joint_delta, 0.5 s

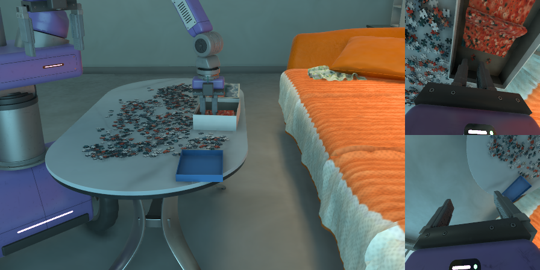R joints -29 43 -17 82 -9 62 21, 512 -52 316, 0 0 -100, 0 100 0, 94. L joints 36 57 1 81 -32 34 -57, 448 442 36, 0 1 -100, 72 70 0, 24. Torso joints 16. Camera 1378 -425 453, -69 63 -35, 67 74 -1

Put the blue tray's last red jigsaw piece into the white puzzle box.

L474340503646507524517500
